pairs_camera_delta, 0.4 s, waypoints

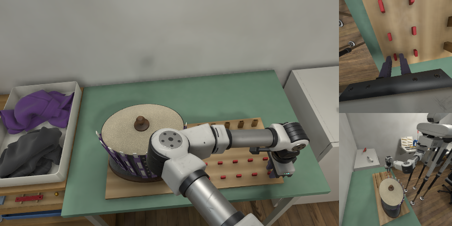R 351 200 871, 6 60 79, -7 -79 61, 22. Base. Camera 868, -6 -60 -79

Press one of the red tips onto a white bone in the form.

position x=+0 y=+4 z=+5 rotation rx=+0.3 ry=-0.6 rz=-0.7 grip=-22 | base forward=+0 left=+0 turn_left=+0.0
